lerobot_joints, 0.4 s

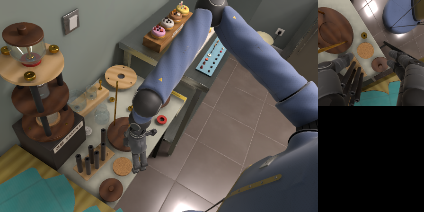R joints 106 8 -107 117 -69 7 44, 554 125 890, -1 0 -100, -90 43 1, 97, tips 0 -61 177, 15 58 178, -15 58 178. Torso joints 648. Camera 298 517 1816, 29 -56 -77, -75 -64 18
{"j1.pos": 105.6, "j2.pos": 7.7, "j3.pos": -107.5, "j4.pos": 117.1, "j5.pos": -69.2, "j6.pos": 7.3, "j7.pos": 43.8, "grip.pos": 63, "thumb_x.pos": 0.0, "thumb_y.pos": -60.6, "thumb_z.pos": 176.6, "index_x.pos": 15.2, "index_y.pos": 58.5, "index_z.pos": 178.1, "middle_x.pos": -15.2, "middle_y.pos": 58.5, "middle_z.pos": 178.1, "t1.pos": 648.2}

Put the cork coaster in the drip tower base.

{"j1.pos": 100.1, "j2.pos": 5.4, "j3.pos": -112.4, "j4.pos": 110.8, "j5.pos": -66.6, "j6.pos": 1.5, "j7.pos": 38.9, "grip.pos": 63, "thumb_x.pos": 0.0, "thumb_y.pos": -60.7, "thumb_z.pos": 176.4, "index_x.pos": 15.2, "index_y.pos": 58.8, "index_z.pos": 178.1, "middle_x.pos": -15.2, "middle_y.pos": 58.8, "middle_z.pos": 178.1, "t1.pos": 650.2}
